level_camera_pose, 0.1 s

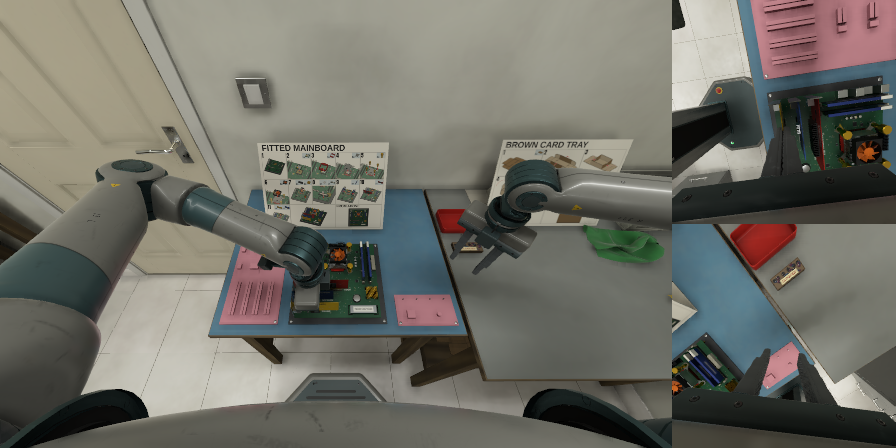R 330 547 306, 0 100 0, 71 0 -71, 50. L -59 631 229, 0 100 0, 0 0 100, 1. Base. Head 0 52. Camera 719, 0 79 61, 100 0 0
R582637326500600500571500429050 L485658307500600500500500600001 B500500500 E500500

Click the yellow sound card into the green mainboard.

hold
